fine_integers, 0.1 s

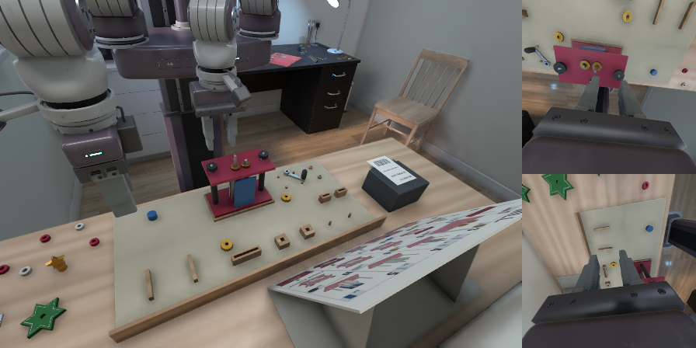R 511 -244 233, 0 0 -100, -100 -2 0, 37. L 390 -54 210, 0 -1 -100, -6 -100 1, 37. Base. Camera 815 -184 497, -67 37 -65, 44 90 5
51061,-24424,23270,22439,-21926,41,3706,39021,-5381,21036,31323,-1018,-28,3686,0,0,0

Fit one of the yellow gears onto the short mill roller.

51244,-20794,19559,22454,-21934,35,3706,39571,-3133,21048,30902,5248,-20,3686,-1,1,-2
